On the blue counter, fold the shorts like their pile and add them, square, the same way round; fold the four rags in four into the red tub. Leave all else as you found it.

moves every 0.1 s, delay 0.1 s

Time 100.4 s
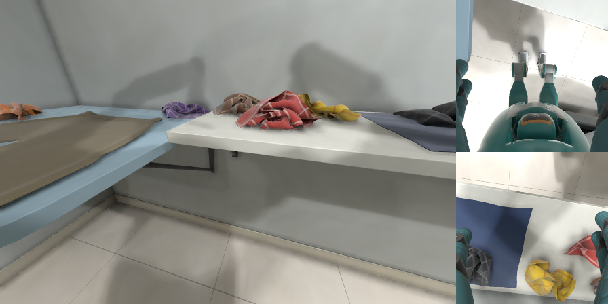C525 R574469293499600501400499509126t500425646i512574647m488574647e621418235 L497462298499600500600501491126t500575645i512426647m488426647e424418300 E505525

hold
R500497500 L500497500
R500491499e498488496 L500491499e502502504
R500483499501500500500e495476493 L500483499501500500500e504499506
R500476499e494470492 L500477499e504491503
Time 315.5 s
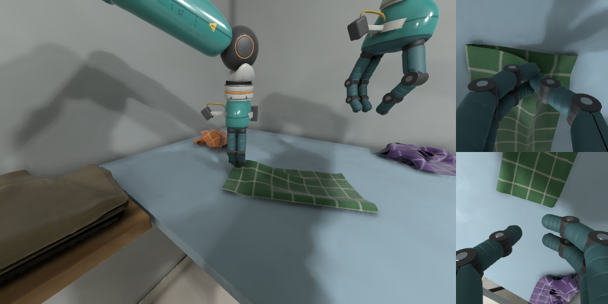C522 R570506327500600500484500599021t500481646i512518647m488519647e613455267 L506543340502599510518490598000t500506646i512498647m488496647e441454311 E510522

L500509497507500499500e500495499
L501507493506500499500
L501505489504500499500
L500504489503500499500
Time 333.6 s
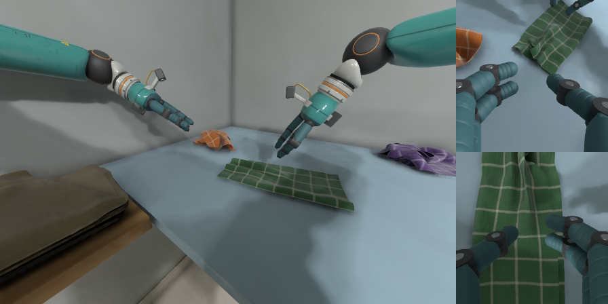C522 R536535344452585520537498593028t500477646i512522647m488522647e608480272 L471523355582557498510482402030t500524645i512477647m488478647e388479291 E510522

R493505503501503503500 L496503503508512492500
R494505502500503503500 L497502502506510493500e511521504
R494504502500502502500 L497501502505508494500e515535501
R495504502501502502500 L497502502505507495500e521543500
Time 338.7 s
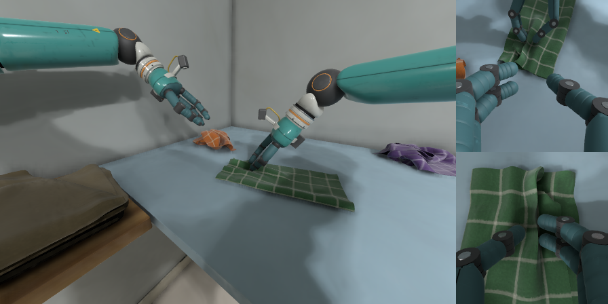C522 R520547347446582518532500595012t500485645i512513647m488514647e597490277 L482519351570571487488495401030t500524645i512477647m488478647e399486298 E510522

Rt500505500i500494500m500495500
Rt500505500i500494500m500495500
Ri500494500m500495500
Rt500505500i500494500m500494500
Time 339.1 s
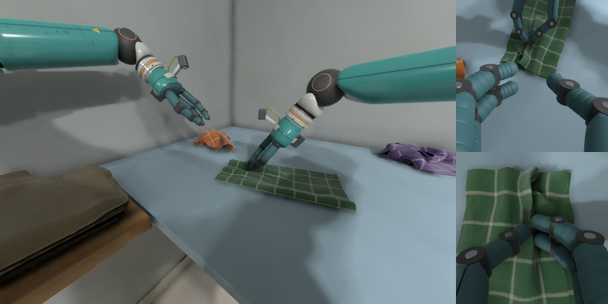C522 R520547347446582518532500595000t500491645i512507647m488509647e597490277 L482519351570571487488495401030t500524645i512477647m488478647e399486298 E510522

Rt500505500i500494500m500494500
Rt500505500m500494500
Rt500506499m500494499
Rt500512494i500490495m500489495
Rt500523487i500482490m500480490
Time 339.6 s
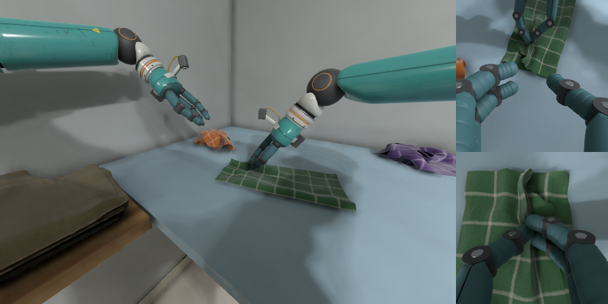C522 R520547347446582518532500595000t500493647i512502648m488506648e597490277 L482519351570571487488495401030t500524645i512477647m488478647e399486298 E510522

Rt500530480i500477486m500474485
hold
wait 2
R500498499
R500494498
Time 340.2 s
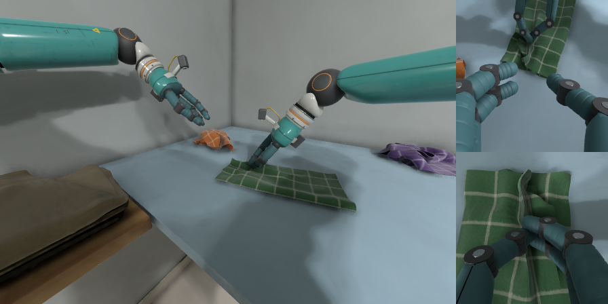C522 R520547347446582518532500595000t500497645i512498645m488504647e597490277 L482519351570571487488495401030t500524645i512477647m488478647e399486298 E510522

R500489497
R500485497
R501484496
R501485495
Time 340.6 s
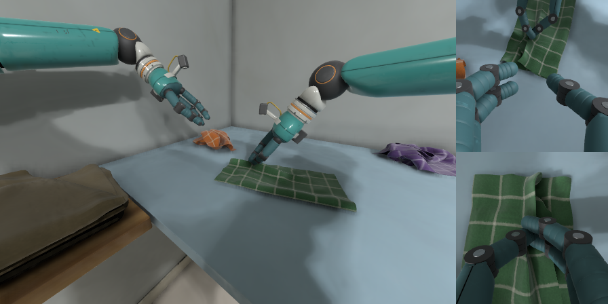C522 R520543346446582518532500595000t500497645i512497645m488504647e598488277 L482519351570571487488495401030t500524645i512477647m488478647e399486298 E510522

R501486494
R502487492e508490497
R503488491e509490496
R503488491e509492496
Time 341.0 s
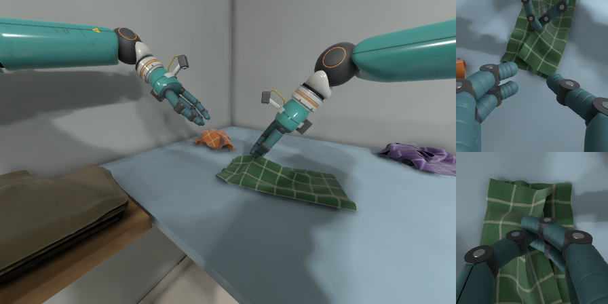C522 R521537343446582518532500595000t500497645i512497645m488504647e601484276 L482519351570571487488495401030t500524645i512477647m488478647e399486298 E510522

R502491493
R501493495
hold
R501499499
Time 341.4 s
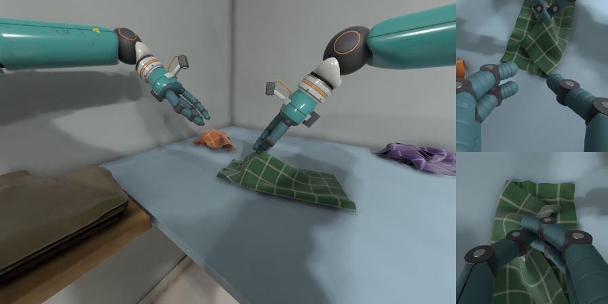C522 R522532340446582518532500595000t500498644i512497645m488503647e604481275 L482519351570571487488495401030t500524645i512477647m488478647e399486298 E510522

Rt500525483
Ri500483489
R497501499500499501500t500520486
Rt500514490i500486492m500489493 L500500500
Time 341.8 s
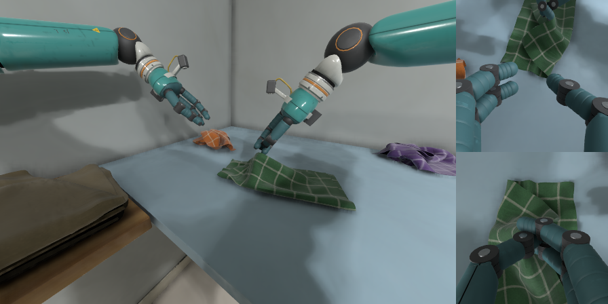C522 R522532340446582518532500595000t500507639i512493642m488492642e604481275 L482519351570571487488495401030t500524645i512477647m488478647e399486298 E510522

hold
Rt500515489m500488493
Rt500486507i500511504m500512505
Rt500486507
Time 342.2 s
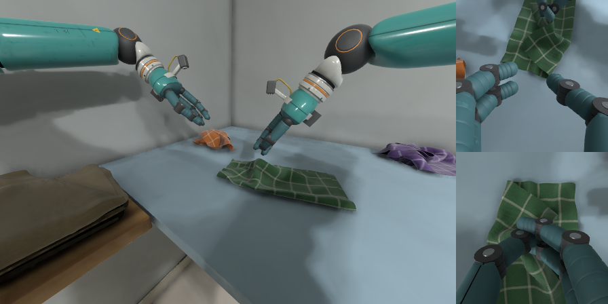C522 R522532339445582518531500595000t500509639i512493643m488493642e605481274 L482519351570571487488495401030t500524645i512477647m488478647e399486298 E510522

Ri500510503
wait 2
Rt500487506i500508503m500508503
hold
Rt500486505m500509503
Ri500509503
hold
Rt500486506m500510504
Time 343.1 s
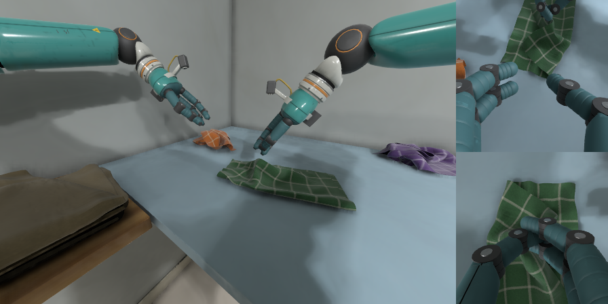C522 R522532339445582518531500595000t500506639i512496643m488496644e605481274 L482519351570571487488495401030t500524645i512477647m488478647e399486298 E510522

Ri500510504
Rt500486506m500511504
Ri500511504
Ri500511505
Rt500485506m500512505
Ri500512505
Rt500485505
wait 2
Rt500485506
hold
Rt500486505
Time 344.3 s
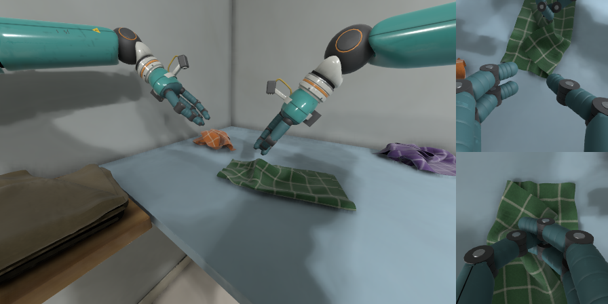C522 R522532339445582518531500595000t500503637i512494642m488493642e605481274 L482519351570571487488495401030t500524645i512477647m488478647e399486298 E510522

hold
Rt500486505i500513506
Rt500486505m500513506
Ri500513506
Rt500487504
hold
Ri500513506m500514506
Rm500514506
Rt500490503m500514506
R504499499t500486504i500517507m500518507
R510497497500498500500t500478505i500526508m500522507
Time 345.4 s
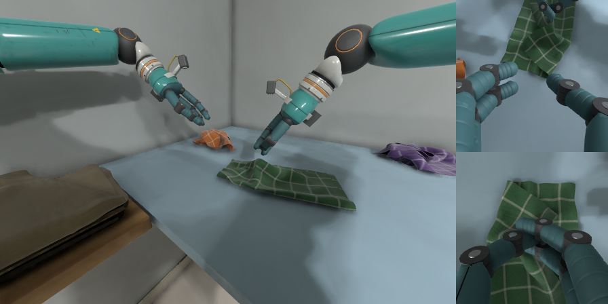C522 R522532339445582518531500595000t500501636i512492641m488492642e605481274 L482519351570571487488495401030t500524645i512477647m488478647e399486298 E510522

R516496494500497500500t500471506i500532508m500528507
R521495492500496500500t500471506i500530507m500534507
R524494492500495500500t500470507i500530508
R523494492500495500500
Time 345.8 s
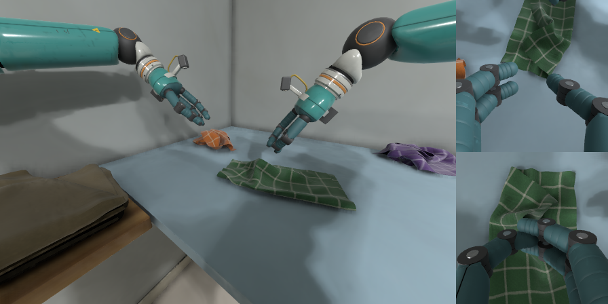C522 R530530337445582515527500596000t500498634i512494639m488494639e609481271 L482519351570571487488495401030t500524645i512477647m488478647e399486298 E510522

R523494492500495500500t500472508
R523494492499495500500t500491501i500515502
R520495493499496500500t500500501m500504500
R515496495t500502501i500503499m500501499
